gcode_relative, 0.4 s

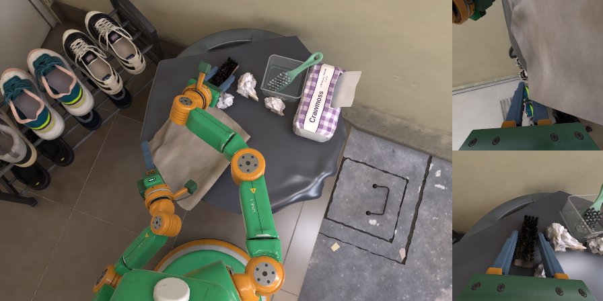R 566 -318 482, 44 -63 -64, -82 -58 1, 41. L 461 -51 484, 92 -8 -39, -39 4 -92, 13. Camera 165 -143 1475, 20 -9 -98, -42 -91 0

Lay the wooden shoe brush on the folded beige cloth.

T1 G91 G1 X0.1 Y-0.1 Z-0.7 A0.0 B0.0 C0.0 S1.5
T2 G91 G1 X-2.2 Y46.1 Z16.2 A0.3 B0.7 C-1.2 S16.9
